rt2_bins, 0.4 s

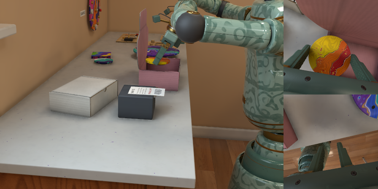R 413 -338 984, 0 1 -100, -2 -100 -1, 31. L 512 27 973, 47 1 -88, -2 -100 -2, 95. Base. Camera 444 1381 1285, 9 -94 -32, -99 -10 3

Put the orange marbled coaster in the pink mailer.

0 128 128 128 128 128 128 184 125 62 119 128 128 128 46 128 128 128
